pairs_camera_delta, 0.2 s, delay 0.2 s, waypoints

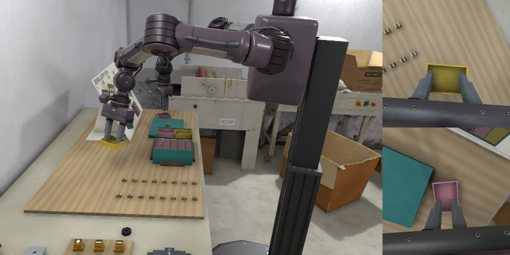R -146 -104 1590, -6 92 38, -49 -36 79, 15. L -277 43 1072, -22 97 13, -85 -26 46, 46. Base. Camera 592, 6 -92 -38

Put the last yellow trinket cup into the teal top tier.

R: position x=+0 y=-1 z=+2 | L: position x=+80 y=-26 z=+76 rotation rx=+1.0 ry=-17.9 rz=-7.9 grip=+3 | base forward=+0 left=+0 turn_left=+0.0
